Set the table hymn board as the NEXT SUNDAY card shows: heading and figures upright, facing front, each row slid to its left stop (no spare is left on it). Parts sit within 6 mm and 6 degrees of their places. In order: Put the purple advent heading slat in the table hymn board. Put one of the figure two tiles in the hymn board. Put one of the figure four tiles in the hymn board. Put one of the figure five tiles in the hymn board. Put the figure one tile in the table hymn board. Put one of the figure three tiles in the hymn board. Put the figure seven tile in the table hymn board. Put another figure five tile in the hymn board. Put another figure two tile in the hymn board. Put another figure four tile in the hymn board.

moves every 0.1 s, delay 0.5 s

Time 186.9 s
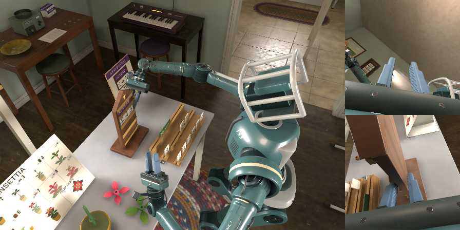C546 R446730480471565430408500538019e537701515 L481697389493421561570453446030e528719298

R503500507503500499500
R507499515507500497500
R511498524511500495500
R515498528514500494500
R522503517512500495500
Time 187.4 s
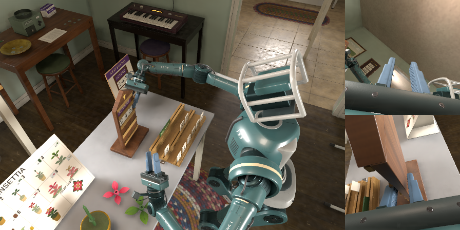C546 R446730480471565430408500538019e536701514 L481697389493421561570453446030e528719298

R529509502507500497500e526495531
R535512495504500498500
R541513490503501498500
R546514486502501499500
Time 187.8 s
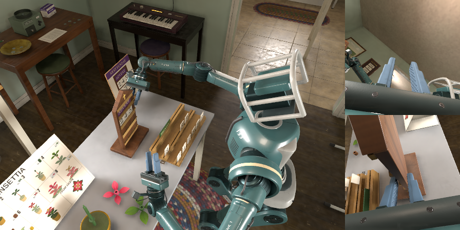C546 R449729488475575439408500538019e538697516 L481697389493421561570453446030e528719298

R548514483
R548514482500500500500
R548514481500501500500
R547514480499501499500
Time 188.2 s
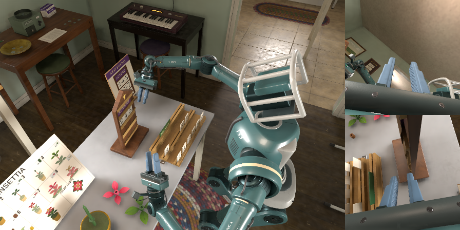C546 R463733489478582448408500539019e552696531 L481697389493421561570453446030e528719298

R547514480e530503513
R547515481499501500500e529501510
R546516481
R546518481
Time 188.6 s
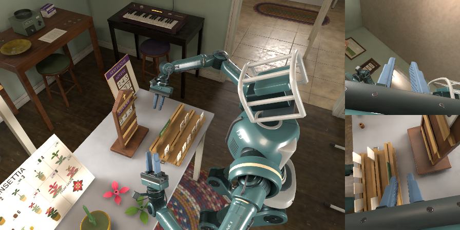C546 R484740482477583449408499540019e568698541 L481697389493421561570453446030e528719298

R543522482499501499500
R537526485
R523526491
R509522497
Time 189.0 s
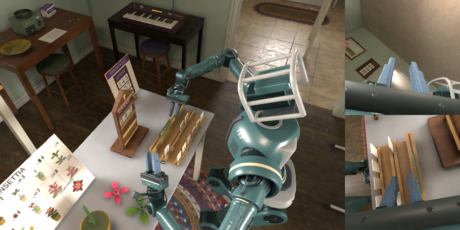C546 R505746473476583449409500542019e581699546 L481698389493421561570453446030e528719298

R503513499
R501504500
hold
hold
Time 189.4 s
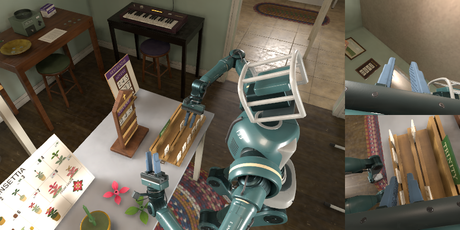C546 R523756466476582448410501543019e589703548 L481697389493421561570453446030e528719298

R499507500
R499513500
R500516500
R500515500
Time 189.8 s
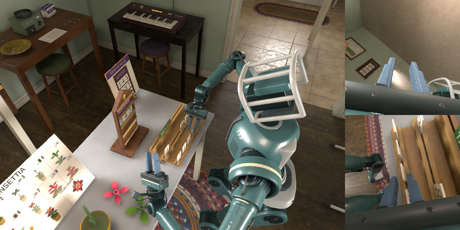C546 R524761466476582448410501543019e589704548 L481697389493421561570453446030e528719298

R500512500e497499500
R500508500e498498500
R500503500501500501500
R500501500
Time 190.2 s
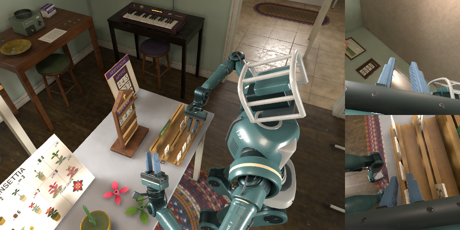C546 R524765466476582448410501543019e588706548 L481697389493421561570453446030e528719298

hold
R500500500500501500480
R500500500
hold
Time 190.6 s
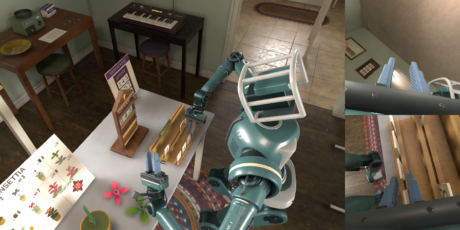C546 R524769466476582448410500543019e587706548 L481697389493421561570453446030e528719298

hold
R500498500
R500489500
R500477500
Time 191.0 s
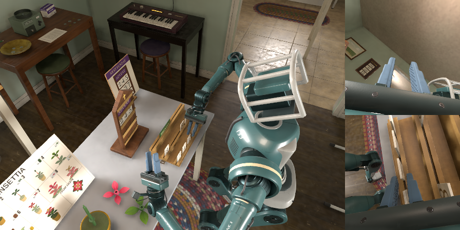C546 R524769466475582449410500544009e588706548 L481697389493421561570453446030e528719298

R500463500
R498453500
R487455505499499499500
R474462511499498499500
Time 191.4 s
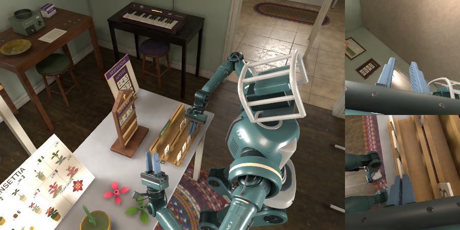C546 R524767466475582449410500544002e588706548 L481697389493421561570453446030e528719298

R463476516500498500500
R455488519e475494494
R452494521500499500500e472494492
R452496521
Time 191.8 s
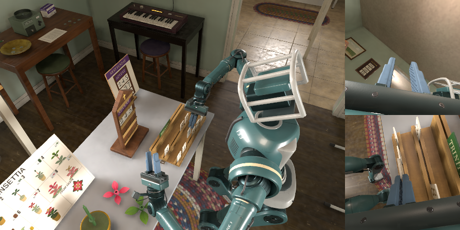C546 R522749467475582449410500544002e589701548 L481697389493421561570453446030e528719298

R452497521500499501500
R452498522500498501500
R452500522
R451499522
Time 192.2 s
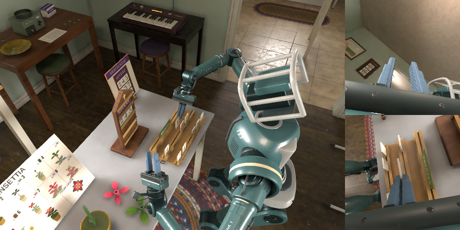C546 R505742474477582448409501541002e581698546 L481697389493421561570453446030e528719298

R452499521
R453499521
R463500517501500500500
R475500512
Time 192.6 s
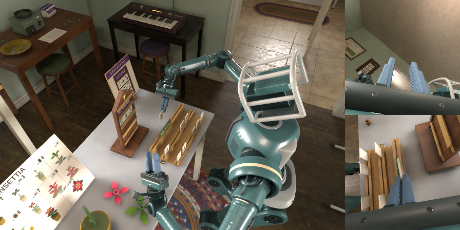C546 R481741484479582447408501539002e564699539 L481697390493421561570453446030e528719298

R486500507
hold
hold
hold
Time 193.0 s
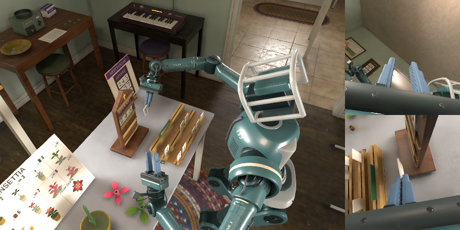C546 R463740492479582447408501539002e552699531 L481697389493421561570453446030e528719298

R497500500
R494500500
R493500499
R494500497
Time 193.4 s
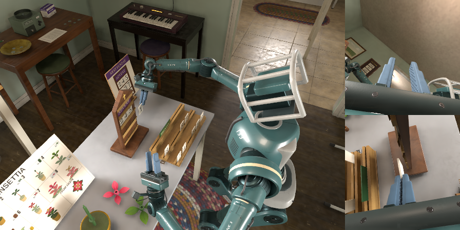C546 R458740494479582448408501539002e545700525 L481697389493421561570453446030e528719298

R495500494
R496500493
R496500492
R495500491
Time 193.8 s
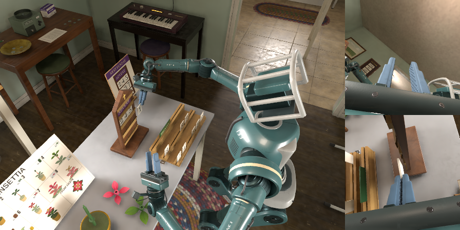C546 R456740494479582448408501539002e544700524 L481697389493421561570453446030e528719298

R495500490
R496500490
R497499492
R498499495
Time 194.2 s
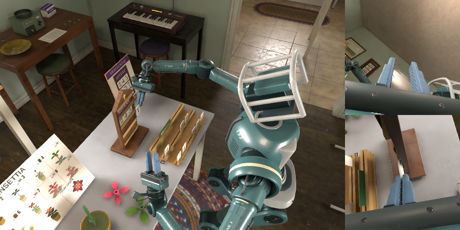C546 R454740491479583448408501539002e541700521 L481697390493421561570453446030e528719298

R499499496
R500499498499499500517
R500499499
hold
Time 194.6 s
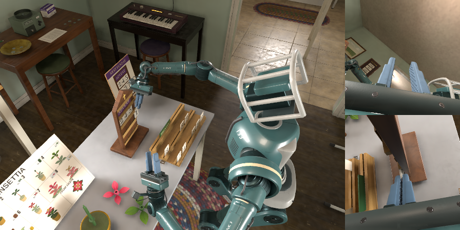C546 R452740488478583448408500539002e540700519 L481697390493421561570453446030e528719298

hold
R500502502
R501504506
R502507511
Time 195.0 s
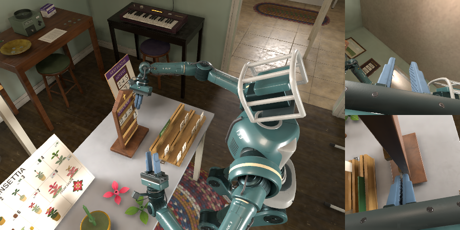C546 R452740487479582447408501538012e539700518 L481697389493421561570453446030e528719298

R501510512
R499510510
R498509506
R497507502
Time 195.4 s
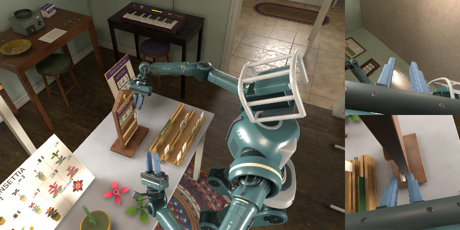C546 R452741487479582447408501538019e539700518 L481697389493421561570453446030e528719298

R497504497499500501500
R497502493497500502500
R497501492495501502500
R496501491493501503500
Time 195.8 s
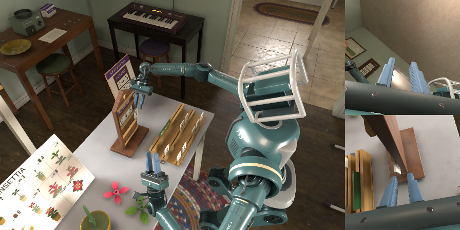C546 R452745492479582447408501538019e539702518 L481697389493421561570453446030e528719298

R495501489491500504500
R494501487490500504500
R494501487491500504500
R494500488492500504500
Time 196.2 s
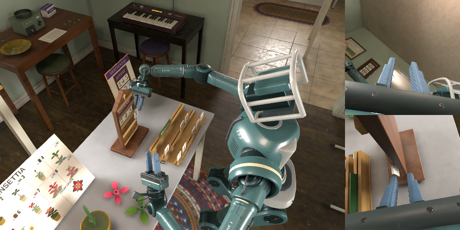C546 R451746490478580445408501538019e538703517 L481697389493421561570453446030e528719298

R495500490494500503500
R497500492
R498500496
hold
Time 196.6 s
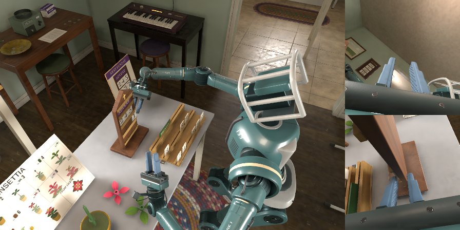C546 R448747484473569433408501538019e538708517 L481697389493421561570453446030e528719298

R500500500
hold
R500500501
R502500506503500498500
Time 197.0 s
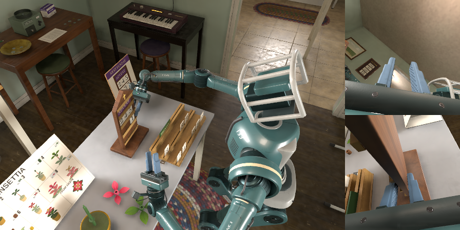C546 R446747481471565430408501538019e538710516 L481697389493421561570453446030e528719298

R505499512506500497500e501488503
R509498519511500496500
R513497524514500494500
R522498515511500495500
R532500502508500497500
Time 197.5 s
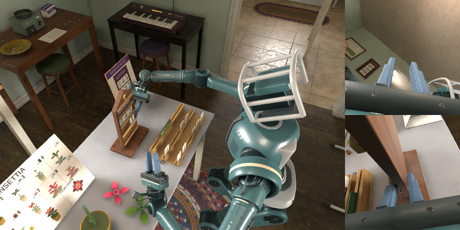C546 R447747481471565430408501538019e538710516 L481697389493421561570453446030e528719298

R537501489505500498500
R537500475502500499500
R534501465
R531501460500501500500
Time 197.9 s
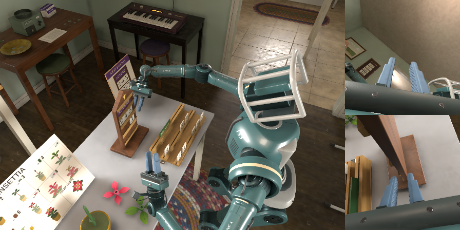C546 R453746490477579443408500539019e541703521 L481697389493421561570453446030e528719298

R530501459499501500500
R531502459
R530504459
R529506459500501500500
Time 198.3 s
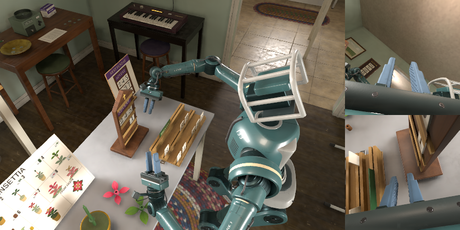C546 R467746483477582448408500539019e551701531 L481697389493421561570453446030e528719298

R527510460500502499500e496494497
R526515461500502499500e492494494
R519519471e491498493
R510520485
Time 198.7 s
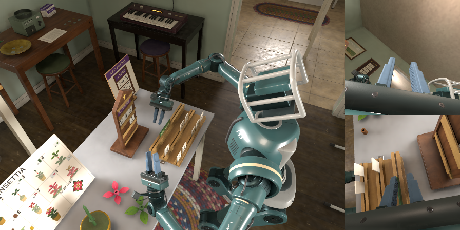C546 R483747462476582447409500540019e557699535 L481697389493421561570453446030e528719298

R504515494
hold
hold
R500501501
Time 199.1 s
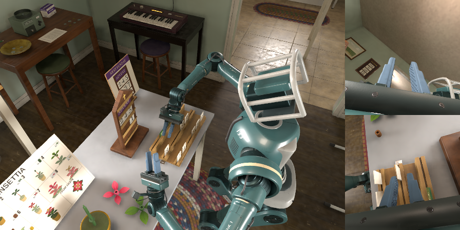C546 R494754447476582448410500543019e554697533 L481698389493421561570453446030e528719298

R500507501500501500500
R500513501
R500515501
R499515502501500500500
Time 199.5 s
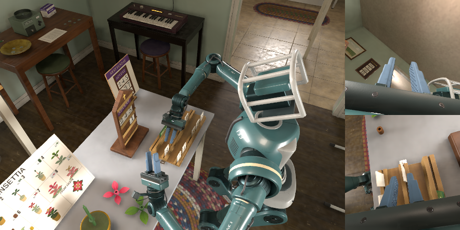C546 R495757445476582448410500543019e554698533 L481697389493421561570453446030e528719298

R500513502
R500508501
R500503500
hold
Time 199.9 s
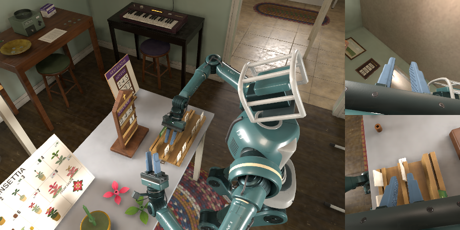C546 R495761445475582448410500544019e553700533 L481697389493421561570453446030e528719298

hold
R500500500500500500480
hold
hold
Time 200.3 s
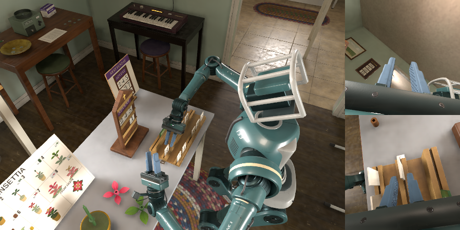C546 R495766446475582449410500544019e553702532 L481697389493421561570453446030e528719298

hold
R500498500
R500489500
R500478500
R499464501
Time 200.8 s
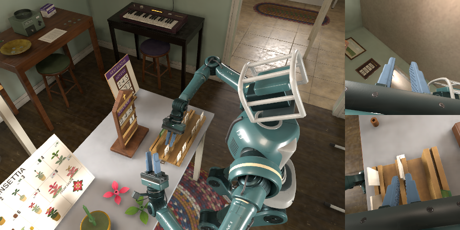C546 R495766446475582449410500544004e553702532 L481697389493421561570453446030e528719298

R497455503
R490459514499499500500
R480469526
R473480536500498500500e506497504
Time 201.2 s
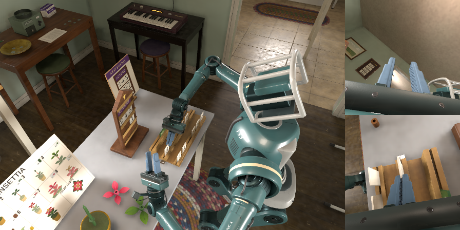C546 R495763446475582449410500544002e554700533 L481697389493421561570453446030e528719298

R471489539500498500500e501501501
R470494541500498500500e498503499
R470498542500498500500
R469499542501498500500
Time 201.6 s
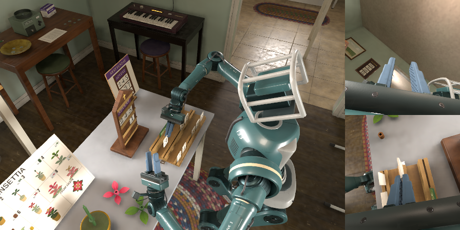C546 R491745450475582449410500543002e556695534 L481697389493421561570453446030e528719298

R469500542
R469500541
R471500539500500500500
R477500532
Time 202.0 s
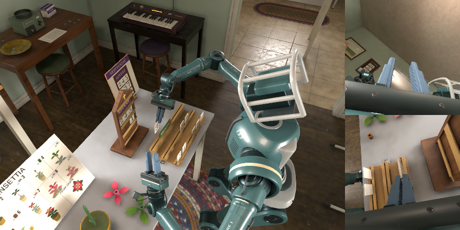C546 R480741466477582448409500541002e557696535 L481697389493421561570453446030e528719298

R483499523
R491500511
hold
hold
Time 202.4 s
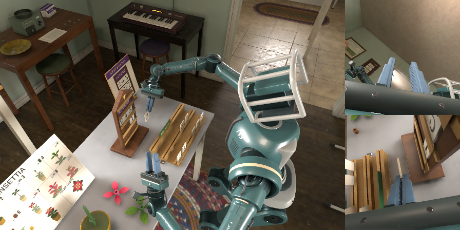C546 R464740486479582447408501538002e549699529 L481697389493421561570453446030e528719298

R500500501
hold
hold
R497500501
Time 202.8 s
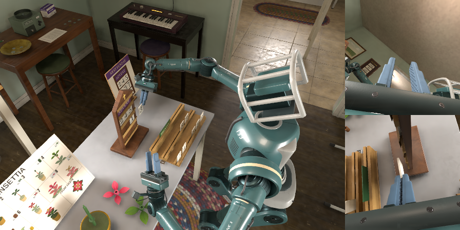C546 R458740494479582447408501538002e545699525 L481697389493421561570453446030e528719298

R493500501
R492500499
R494500497
R495500495
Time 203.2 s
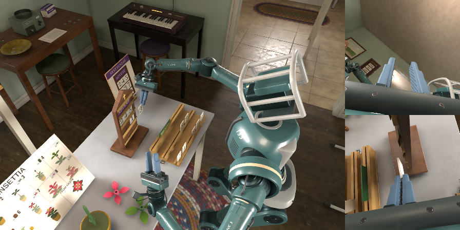C546 R458740494479582448408501539002e545699525 L481697389493421561570453446030e528719298

R495501493
R496501492
R496500491
R495500490
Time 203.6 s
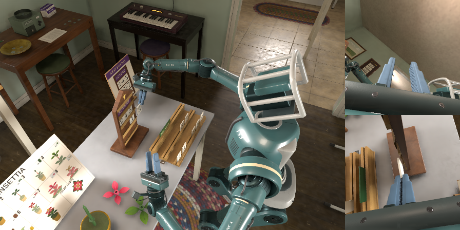C546 R456740494479582448408501539002e542699522 L481697389493421561570453446030e528719298

R495500490499500500500
R497499492
R498499495
hold
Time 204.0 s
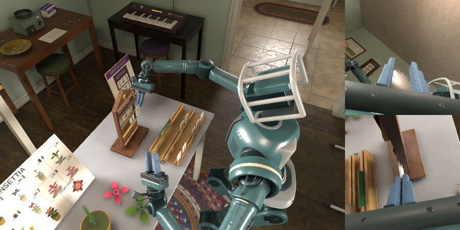C546 R454740491479583448408501539002e541699520 L481697389493421561570453446030e528719298

R500499498499500500517
R500499499
hold
hold
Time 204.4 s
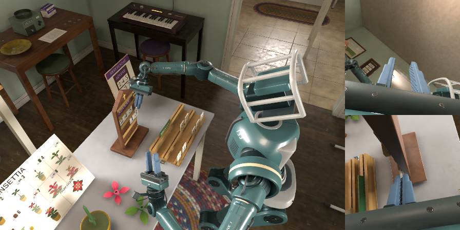C546 R452741488479583448408501539002e539699518 L481697390493421561570453446030e528719298

R500501501
R501504506
R502508511
R501510512
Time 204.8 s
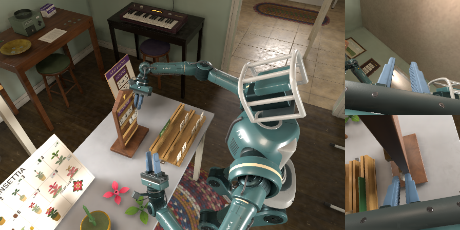C546 R452740487479582447408501539019e539699518 L481697389493421561570453446030e528719298

R499509510
R497508505
R497507501
R497504497499500501500
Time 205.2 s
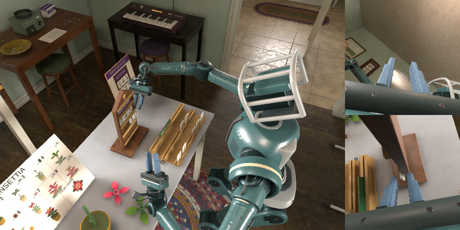C546 R452741489479582447408501539019e539700518 L481697389493421561570453446030e528719298

R496502494498500502500
R496501492495500502500
R496501491493500503500
R496501490491500504500
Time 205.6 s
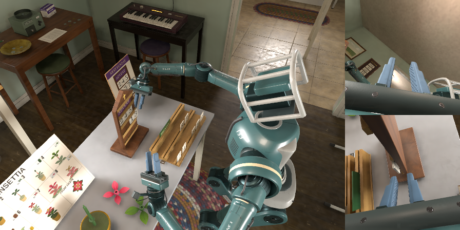C546 R451745492479582447408501539019e538702517 L481697389493421561570453446030e528719298

R495501488490500504500
R494501487491500504500
R494501487492500504500
R495500490494500502500
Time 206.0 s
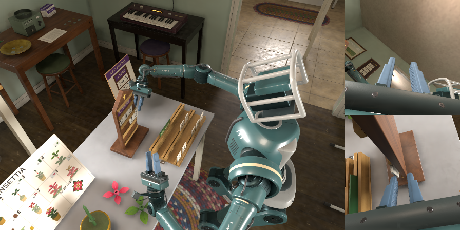C546 R450746490477579443408501539019e538704517 L481697389493421561570453446030e528719298

R497500493497500501500
R499500495
hold
hold
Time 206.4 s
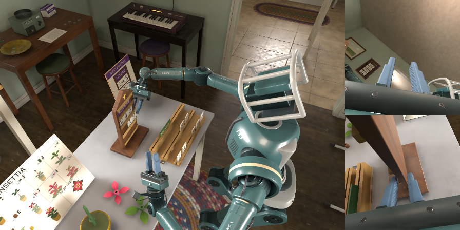C546 R447747484472568432408501538019e538709516 L481697389493421561570453446030e528719298

R502500506503500498500
R506499514508500497500
R510497522512500495500
R514497525514500494500
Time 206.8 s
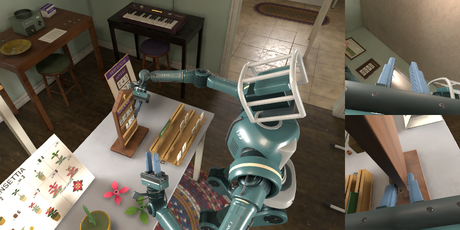C546 R446747481471565429408501538019e538710516 L481697389493421561570453446030e528719298

R522499514511500495500
R531501499508500497500e526488530
R535501489505500499500
R537501476502500499500
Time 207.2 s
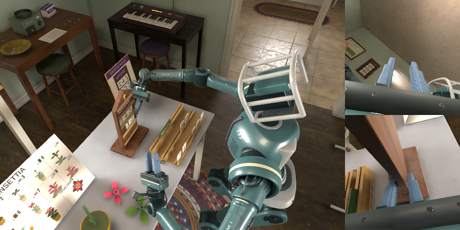C546 R448746485474571435408501538019e538706517 L481697389493421561570453446030e528719298

R537502466
R537501461500501500500
R537501460
R537502460
